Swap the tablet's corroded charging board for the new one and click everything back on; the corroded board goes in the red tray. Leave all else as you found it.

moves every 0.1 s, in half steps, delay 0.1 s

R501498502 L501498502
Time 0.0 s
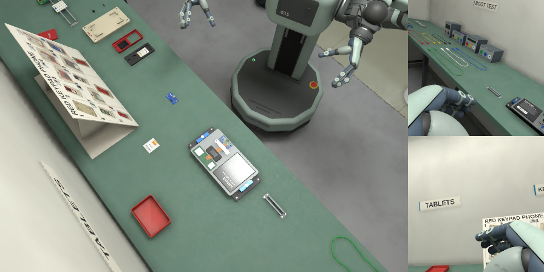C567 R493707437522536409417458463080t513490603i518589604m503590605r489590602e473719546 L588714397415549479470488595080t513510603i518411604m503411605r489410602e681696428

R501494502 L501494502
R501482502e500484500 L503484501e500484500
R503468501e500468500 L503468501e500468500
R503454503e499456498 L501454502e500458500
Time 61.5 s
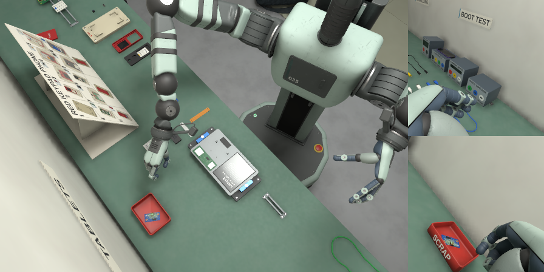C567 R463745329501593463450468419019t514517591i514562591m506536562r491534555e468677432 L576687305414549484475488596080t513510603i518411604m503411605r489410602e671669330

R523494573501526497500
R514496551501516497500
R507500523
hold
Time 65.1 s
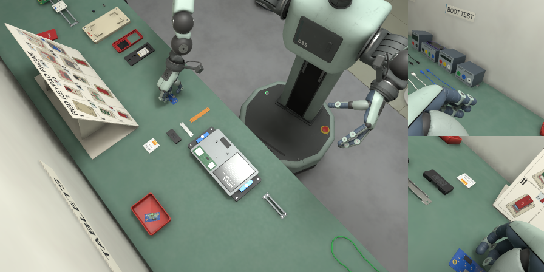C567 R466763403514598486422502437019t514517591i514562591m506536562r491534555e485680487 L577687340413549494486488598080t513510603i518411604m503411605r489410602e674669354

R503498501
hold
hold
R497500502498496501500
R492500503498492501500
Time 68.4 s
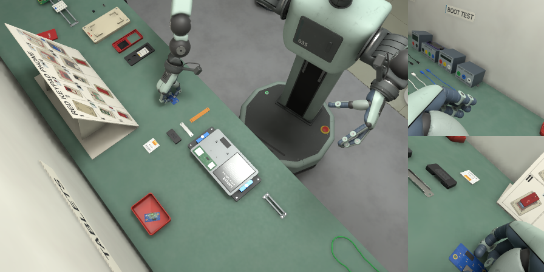C567 R465766403514598486425501434012t515522590i515556591m506536557r492534551e484682486 L577687340413549494487488598080t513510603i518411604m503411605r489410602e674669354

Rm500500497r500500498
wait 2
R501498502m500501499r500501498
R503490501
R503468501499498503500
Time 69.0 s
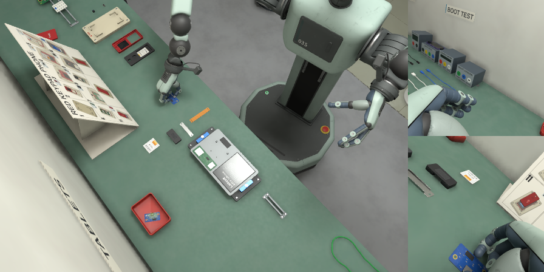C567 R465766403514598487425502434012t515522591i515556592m506537554r492534548e484682486 L577687340413549494486488598080t513510603i518411604m503411605r489410602e674669354

R507446496496498505500
R527436480484500515500m500501499r500501499
R551436462474500526500
R570454442470500527500
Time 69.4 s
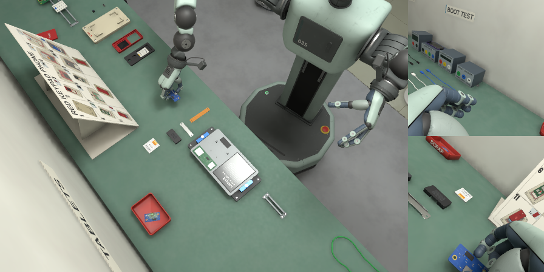C567 R469755400506598479425491434012t515522591i515556592m506538553r491535547e486679489 L577687340413549494486488598080t513510603i518411604m503411605r489410602e674669354

R581478430473500520500
R584494424481498508500
R586498420489498498500e514462371
R584498421499498491500
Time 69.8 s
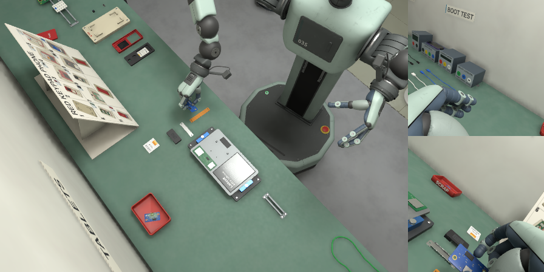C567 R485751384496593463428472436012t515522591i515556592m506538552r491536547e486672475 L577687340413549494486488598080t513510603i518411604m503411605r489410602e674669354

R583498422507498486500
R579498420517498482500
R576502422524500482500
R566512433528500484500
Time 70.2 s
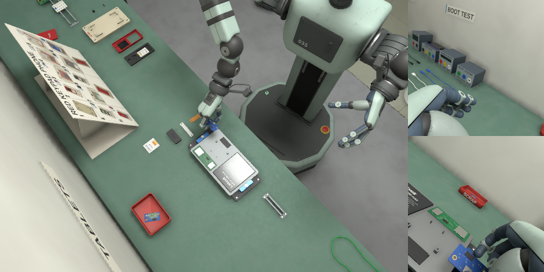C567 R504751366507595471427485434012t515522591i515556592m506538552r491536547e496664447 L577687340413549494486488598080t513510603i518411604m503411605r489410602e674669354

R551524447526500488500
R531530470516500492500
R511532491508500497500
R501522502
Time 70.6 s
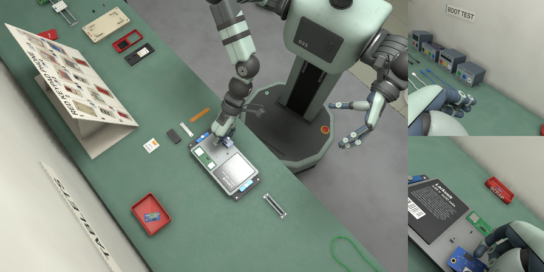C567 R514757357514598486426502433012t515522591i515556592m506538552r491536547e506664431 L577687339413549494486488598080t513510603i518411604m503411605r489410602e674669354

hold
hold
hold
hold
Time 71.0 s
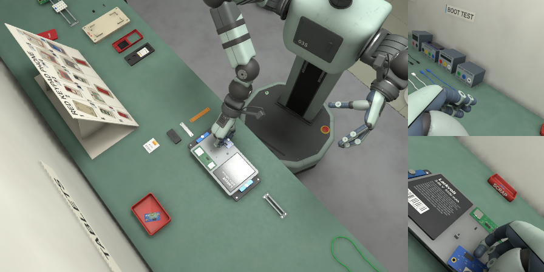C567 R514759357514598487426502433012t515522591i515556592m506538552r491536547e506666429 L577687340413549494487488598080t513510603i518411604m503411605r489410602e674669354

hold
R497500502
hold
hold
hold
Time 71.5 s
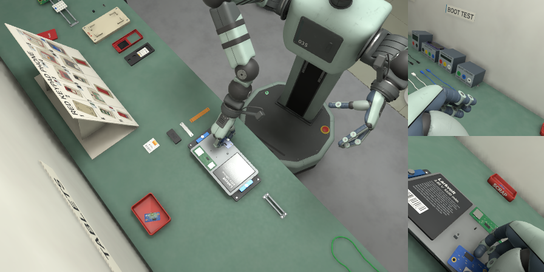C567 R514759357514598487426501433012t515522591i515556592m506538552r491536547e506666429 L577687340413549494487488598080t513510603i518411604m503411605r489410602e674669354

R499498503498502494500
R497500502496508486500
R497504502496508483500
R497506502
